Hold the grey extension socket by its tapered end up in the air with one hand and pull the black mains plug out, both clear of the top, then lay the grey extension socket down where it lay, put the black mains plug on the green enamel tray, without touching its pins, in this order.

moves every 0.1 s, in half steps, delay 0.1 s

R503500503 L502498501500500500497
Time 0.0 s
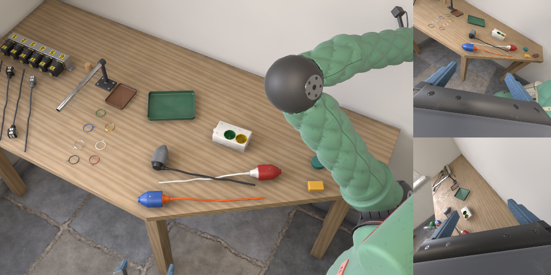C555 R610741505437558551573520566110e548674407 L466782351514552584599492488110e481840219

R490506499500494500500 L499496507498500499500
R467516496501486498497 L497494516497500497494
R443528493504478495500 L494492526495500496500
R427536493505470494500 L490490531494500495497
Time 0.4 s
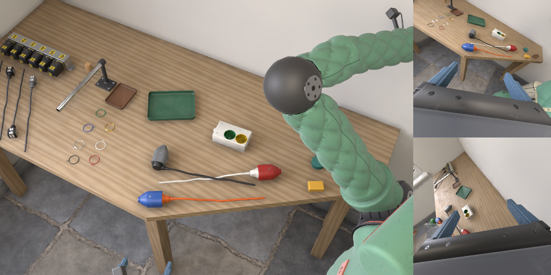C555 R607742504435558549570520569107e548674407 L465781353515553583599491488104e480839221

R416542491505466494500 L489488535492502494500
R414544490507464495496e467524483 L487488536494502492497
R410546486507462495500e466526481 L488488539494500492500
R407546486507460495500e463530484 L486486541494500492496
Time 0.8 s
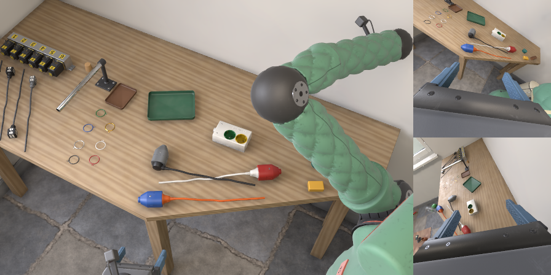C555 R587752502427560534550513586103e542678404 L462780360519556580598484488098e475836229

R407546486505460494500e458536488 L485488545491500492500
R408548487505460494496e458538488 L481488547491500492497
R410548489505462494500e482516482 L483486548492500491500
R408546487507462495500e495502478 L484486547492502491497
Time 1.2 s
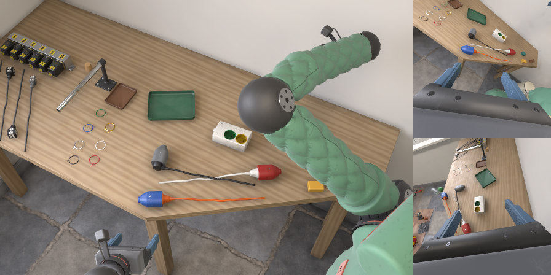C555 R567763499423563515525507597099e535684402 L457778370523560577597478489091e469832239

R408544485507460495500e494504482 L485482548491502492500
R410548486508460494497e499500489 L483484548491500492497
R410548489506460492500e490508494 L481486550491500489500
R411546487505462494500e480518499 L481486550491500489497
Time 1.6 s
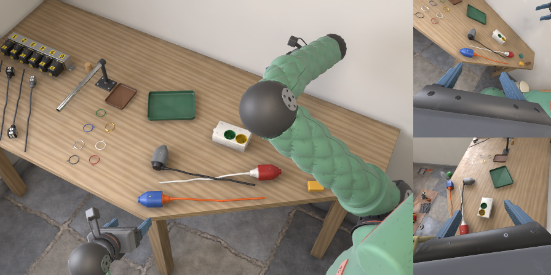C555 R550772496424565498500503600096e536683398 L454776378527562573595471489085e463827250

R411548487507462495500e475524502 L481488547491500492500
R412548486507462495496e468532504 L481486547491500492497
R412548486508460494500e465534507 L483484548492500491500
R414550487506462492500e485516514 L483484548492500491497
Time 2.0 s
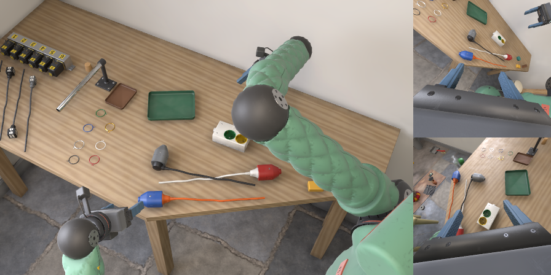C555 R528783492431570479469499595092e533686398 L449773389533565568592463491079e459821261

R412548486507462495500e484518515 L483486548492500491500
R414548487507460495497e467536514 L483484548489500491497
R414548487508460494500e451552508 L483486548491500492500
R412552486506462492500e448558508 L483486548492502491496
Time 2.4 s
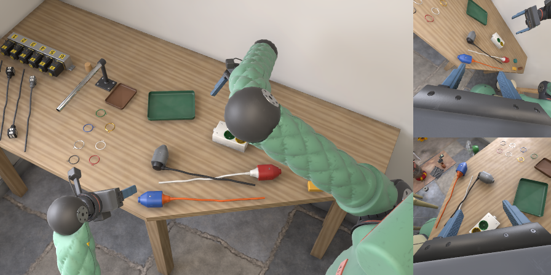C555 R510794490443574464444496582089e529690400 L445770399538567564589456493073e457815273

R414552484505462494500e448562508 L482486545492502491500
R415550485507462495496e450564510 L484484544492500491497
R416550484507460495500e453564509 L486486541491500492500
R418550485507462495500e454566511 L487486536492500494497
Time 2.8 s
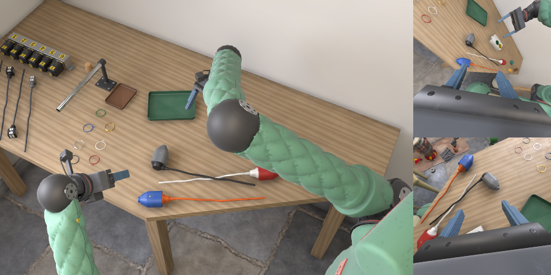C555 R493804487456578455425496566085e520701400 L441769408543568560586450495066e455809284

R416554484508462494500e454570511 L487486536494500495500
R421554485508462494497 L487488531495500493497
R426554482507464495500 L489490528495500493500
R432552481505466497500 L492492525495500496500
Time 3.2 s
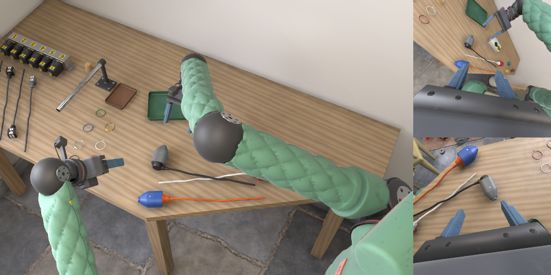C555 R474817484476582448408498539082e512712401 L437766416547568556583445497060e455803293

R443548480505470497500 L496492517497500497500
R459546481504474495500e471558509
R479530485503484497500e481540510 L501496498
R492512491503492500497
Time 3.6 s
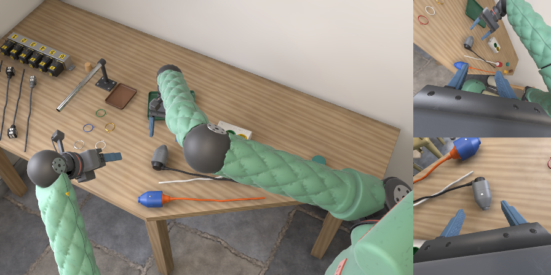C555 R463828480490584447402500519082e506723400 L436766419549568554582443498060e455800297

R500500497502498501497
R503496500500500500497
hold
hold
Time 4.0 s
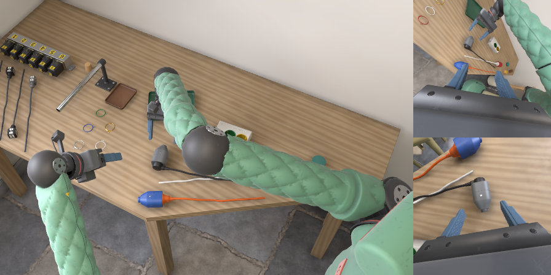C555 R463828479491585448402500517079e505724400 L436766419548568555582443498060e455800297

hold
R501498498
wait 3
R503496500 L503496500
R503494500 L504494498
hold
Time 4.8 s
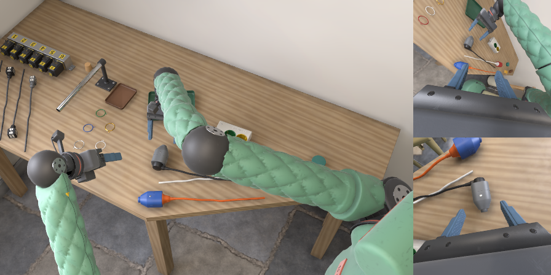C555 R462829479491585448402500518079e505724400 L436766419549568555582443498060e455800297

L504494498
R503496500
hold
R503502497500502500497
R501520483500504500500
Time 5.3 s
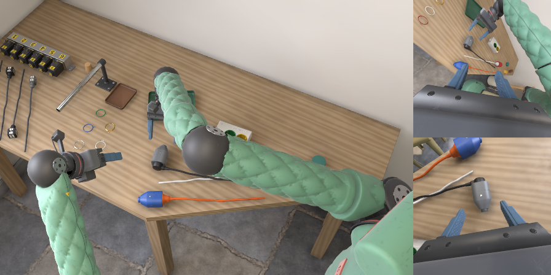C555 R463828479491585448402500518079e505724400 L436765419549568555582443498060e455800297

R499540470500504500494
R496548465500504500500e485532493
R495546469502504501496
R498534477
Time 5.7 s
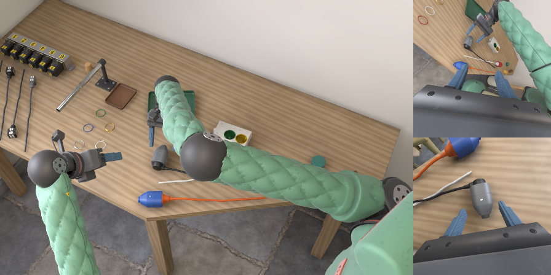C555 R462836474490585448402500520072e504727397 L436765419549568555582443498060e455800297

R498528480
R500514487
hold
hold
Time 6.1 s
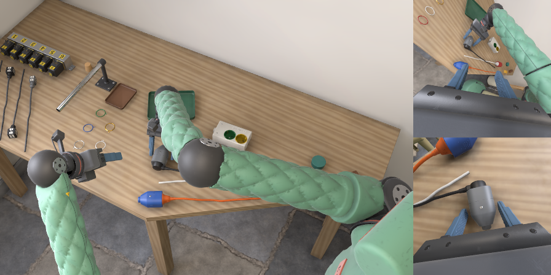C555 R461842470489585448402500521068e503730395 L436765419549568555582443498060e455800297

R502496501500500500462
hold
hold
hold
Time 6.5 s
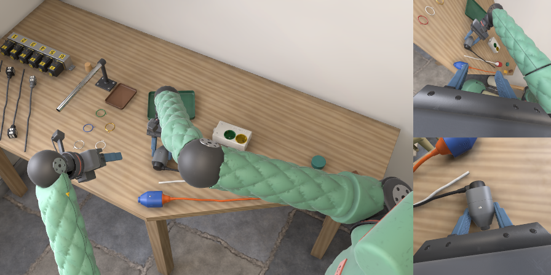C555 R461842470489585448402500521049e503730395 L436765419549568555582443498060e455800297

hold
hold
R503472500 L501498514498500499500
R500444500499498504500 L501500530497502497500
R494416500498498512500e519458511 L503500539495502496500
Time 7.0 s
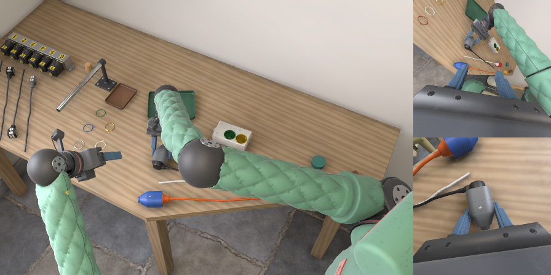C555 R461839470489585449402500521049e503729394 L436765421549568554582442499060e455800298

R489402501497496519500e530438523 L502500544495502496500
R482392503497496521500e533438523 L500500550495500496500
R475388502498496524500e531446519 L499500557495502496500
R466386503496496526500e527456518 L498502558495502496500
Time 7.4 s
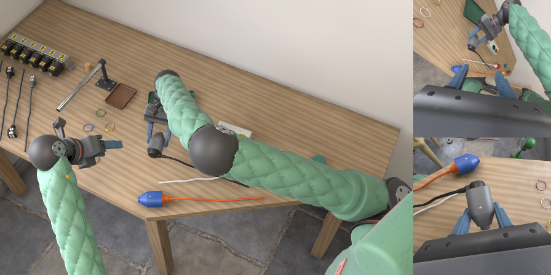C555 R458819471479582447403487519049e510716394 L435766430552568551580440500060e456796307

R461386503498494527500e524462521 L499502560494502495500
R455388504498494527500e523466525 L499502560494502495500
R452394504496496526500e521474528 L499502557494502495500
R451400505496496526500e515482531 L500500550497500495500
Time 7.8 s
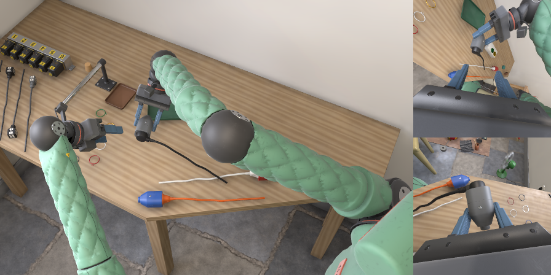C555 R449797472466576445406470515049e517704395 L434767443556568547577436500060e459791320

R449408504498496524500e511488533 L499500544498500496500
R455424501499496520500e504494532 L499500538497500497500
R460436500497498516500e501500530 L500498531497500497500
R479460500e495508525 L501498517
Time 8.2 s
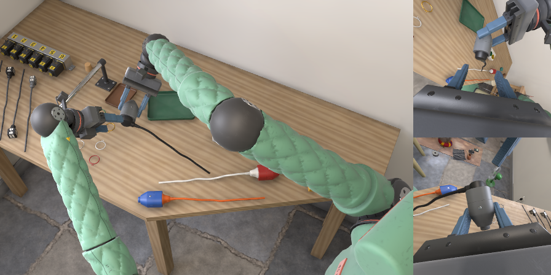C555 R440781473458570442411457513049e522698399 L434768452558568545575434502060e463785330

R496484499499500504500 L500498503500500500500
hold
R501496496
hold
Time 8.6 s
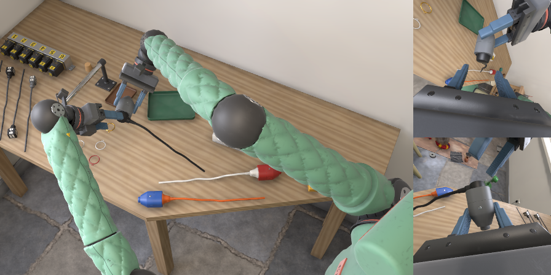C555 R437777473455567442413453514049e523697400 L433768454559567545575433502060e464784333

hold
hold
R501496496 L504496495
hold
hold
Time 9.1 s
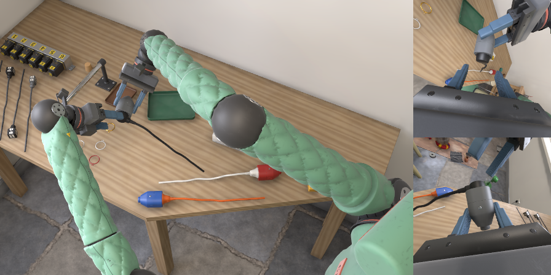C555 R437777473455567442413453514049e523697400 L434768454559568545575434502060e464784333

hold
hold
L513510509500500500481
L524522521499500502500
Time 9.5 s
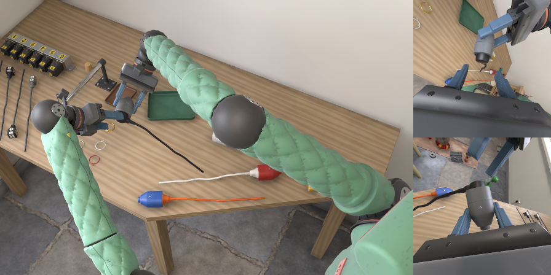C555 R437777473455567442413453514049e523697400 L434768454559567545575434502060e464784333

L528526526
L523518525
L517512520
L513508516
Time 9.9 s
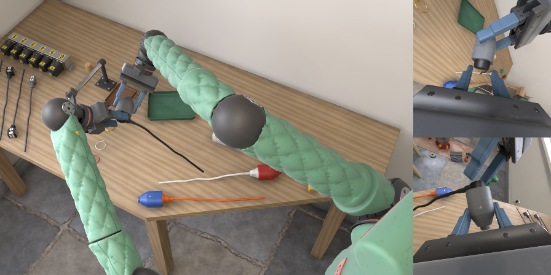C555 R437777473455567442413453514049e523697400 L438772459558568544575434503041e465787335

L509504511500500500475
hold
hold
R498496490
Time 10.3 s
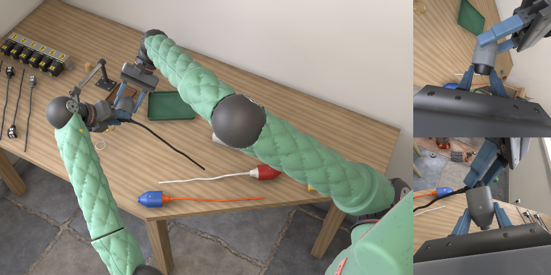C555 R437777473455568442413453513049e523697400 L439775462558569544575434503035e466787337

hold
hold
hold
L503496490
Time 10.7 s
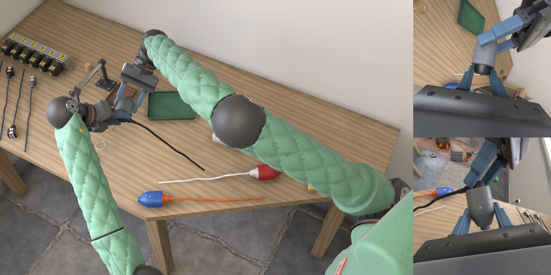C555 R437777473455568442413453513049e523697400 L439774462558569544575434503035e466787337

L503496481
L503496481
L503494487
R502496504
